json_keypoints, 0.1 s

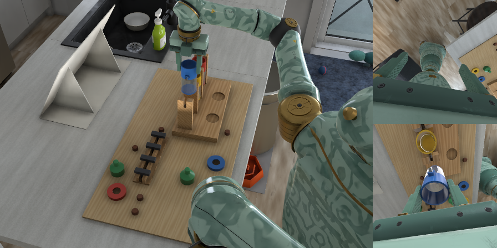R 177 -642 1173, 0 0 -100, -80 60 0, 51. L 435 49 1297, 0 0 -100, 0 -100 0, 110. Base. Camera 599 312 1983, -28 -64 -71, -92 40 0
{"right": {"points": [177.3, -642.3, 1292.5, 205.3, -663.5, 1172.4, 148.2, -620.9, 1172.7]}, "left": {"points": [435.2, 49.1, 1417.3, 435.2, -15.9, 1297.3, 435.1, 114.1, 1297.4]}, "base": [0.0, 0.0, 0.000]}

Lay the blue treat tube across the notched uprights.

{"right": {"points": [180.9, -640.3, 1260.0, 202.3, -660.6, 1140.1, 155.9, -625.3, 1140.0]}, "left": {"points": [435.3, 49.0, 1417.3, 435.4, -16.0, 1297.3, 435.2, 114.0, 1297.3]}, "base": [0.2, 0.1, 0.000]}
